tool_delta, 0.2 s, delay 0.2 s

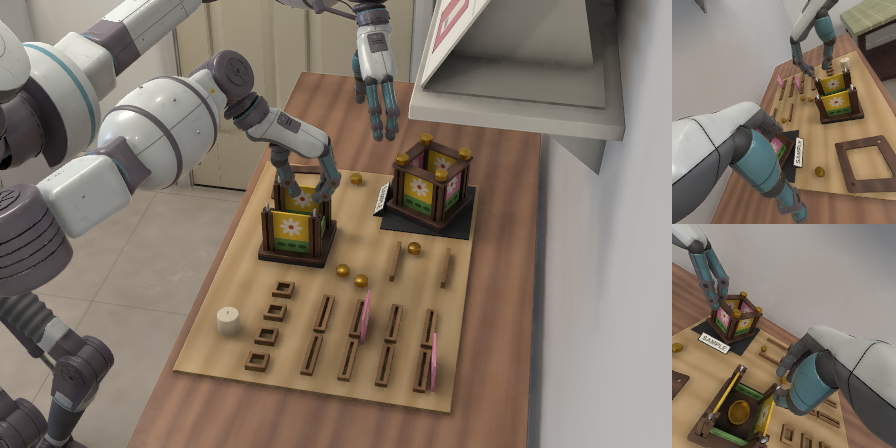R -49 947 1288, 8 100 2, 97 -7 -22, 22, tips 21 37 153, 33 79 155, 9 79 154. L 71 948 1539, -1 100 -2, -28 1 96, 119, tips 21 14 152, 30 -130 154, 6 -130 154. Base. Camera 1114, 0 62 78, 100 0 0

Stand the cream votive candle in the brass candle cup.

R416464525501500499527t500487500i500514500m500513500 L500499500500500500500 B500500500
